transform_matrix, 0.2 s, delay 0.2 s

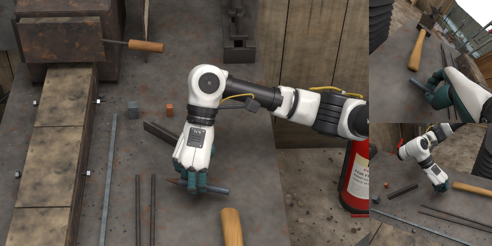R 460 -326 36, 1 3 -100, 27 96 3, 10, tips 17 37 122, 24 61 124, 7 61 124, -10 41 57, -22 41 52. Camera 484 537 1048, 1 -72 -69, -100 1 -2
matrix: -0.961 0.275 0.006 0.460 0.275 0.961 0.028 -0.326 0.002 0.028 -1.000 0.036; gripper: 0.010; thumb: 0.017 0.037 0.122; index: 0.024 0.061 0.124; middle: 0.007 0.061 0.124; ring: -0.010 0.041 0.057; little: -0.022 0.041 0.052

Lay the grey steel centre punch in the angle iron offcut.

matrix: -0.902 0.412 0.126 0.476 0.430 0.880 0.201 -0.394 -0.028 0.236 -0.971 0.080; gripper: 0.000; thumb: 0.018 0.052 0.117; index: 0.023 0.052 0.122; middle: 0.006 0.052 0.121; little: -0.022 0.042 0.051
